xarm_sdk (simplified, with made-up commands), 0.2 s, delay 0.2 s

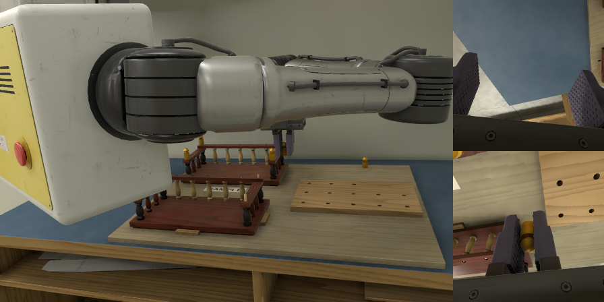R 450 -65 128, 1 0 -100, 50 -87 0, 14. L 321 403 293, 0 0 -100, 0 -100 0, 94. Base. Camera -240 -649 379, 64 72 -26, 73 -67 -8
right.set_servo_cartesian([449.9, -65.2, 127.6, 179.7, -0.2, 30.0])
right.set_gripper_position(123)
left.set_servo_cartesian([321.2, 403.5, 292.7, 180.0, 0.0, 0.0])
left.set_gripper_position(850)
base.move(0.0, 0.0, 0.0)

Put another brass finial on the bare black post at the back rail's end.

right.set_servo_cartesian([364.6, -64.1, 137.0, 180.0, 0.1, 30.0])
right.set_gripper_position(0)
left.set_servo_cartesian([321.3, 403.7, 292.5, 180.0, 0.0, 0.0])
base.move(-0.1, 0.1, 0.0)
